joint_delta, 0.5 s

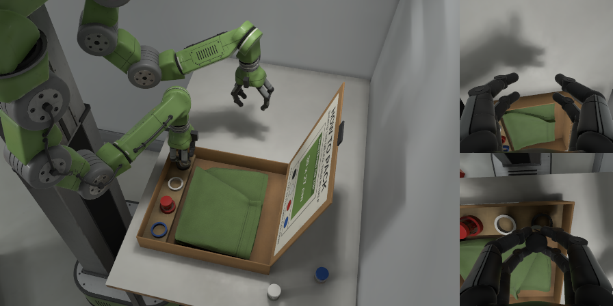R joints -62 -16 31 84 137 123 110, 242 103 92, 0 -1 -100, 1 100 -1, 12, tips 19 -13 146, 18 14 146, -18 14 146, -18 -14 146. L joints 20 -23 47 88 134 133 -74, 424 309 181, 12 0 -99, 99 -11 12, 59, tips 19 38 147, 18 -37 146, -18 -37 147, -18 37 147. Torso joints 840. Base. Camera 575 -666 1220, -14 58 -80, 97 23 0

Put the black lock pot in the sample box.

R474525475480521467546488t500510495i501484494m501485493r501516493 L500500500500500500500499i500500500m500499500r500500500 B500500500
